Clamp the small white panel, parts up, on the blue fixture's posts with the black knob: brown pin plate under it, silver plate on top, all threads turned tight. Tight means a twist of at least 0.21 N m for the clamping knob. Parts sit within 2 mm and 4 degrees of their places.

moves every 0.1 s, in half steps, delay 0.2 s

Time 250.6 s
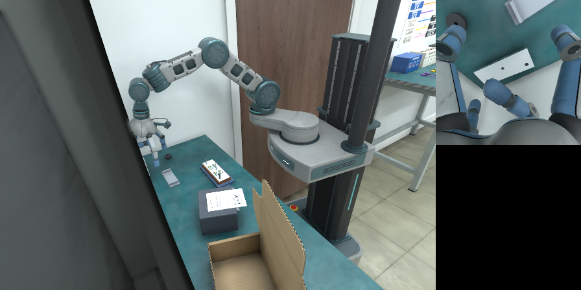C532 R414629454487599498423488437046t500411658i590500657m500476607r411500657e492543476

R485538505502518490500m500500495
R496524502m500500495
R499508498501500502500
hold
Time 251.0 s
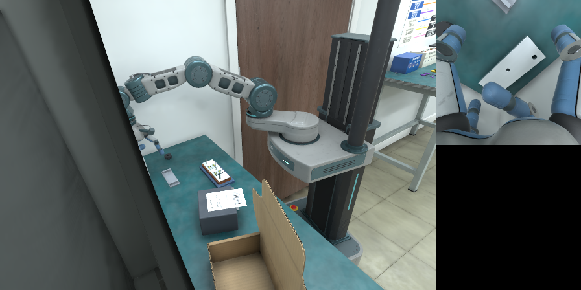C532 R408636456501600500409501459046t500411658i590500657m500476601r411500657e477557471

hold
R485520505
R474540511
R479550508
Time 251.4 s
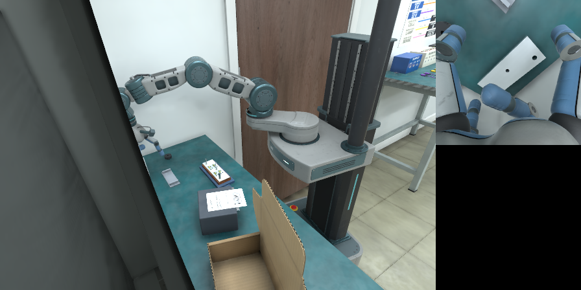C532 R408636455500600500409500459046t500411658i590500657m500476599r411500657e477557471

R493546504
R500526500
R500510500
hold
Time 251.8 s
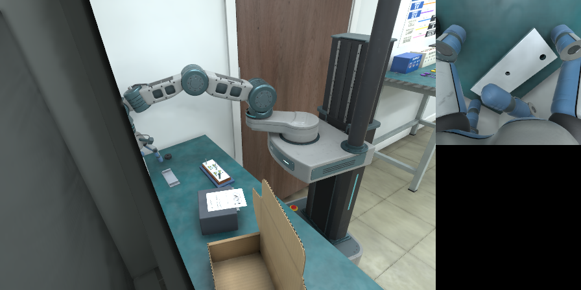C532 R405646457501600500409501459046t500411658i590500657m500476599r411500657e473564470

hold
Ri498500500r503500500
Ri486500504r514500504
hold
Ri486500503r514500503
Ri486500503r514500502
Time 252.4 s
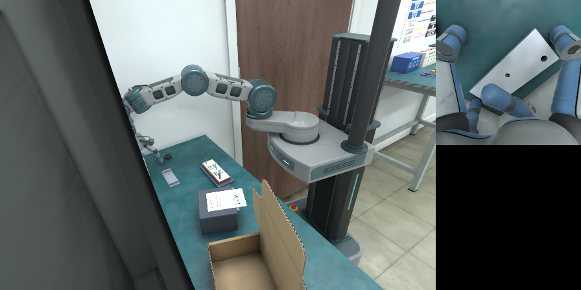C532 R405647457500600500409500459046t500411658i586500658m500476599r415500658e473564470

Ri486500502r514500502
Rr514500502
hold
Ri486500502
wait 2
R505478497
R520456495
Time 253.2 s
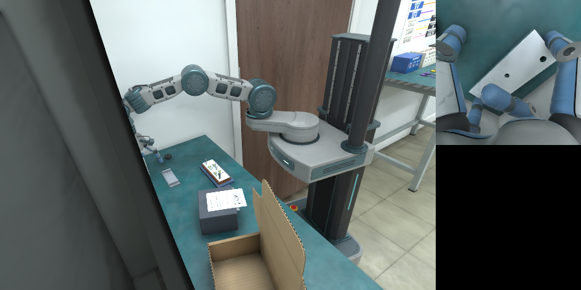C532 R405647457500600500409500458046t500411658i579500660m500476599r424500661e473564470

R556448483500498500500
R592454475
R613458467500498500500
R623462464499498498500e590426516
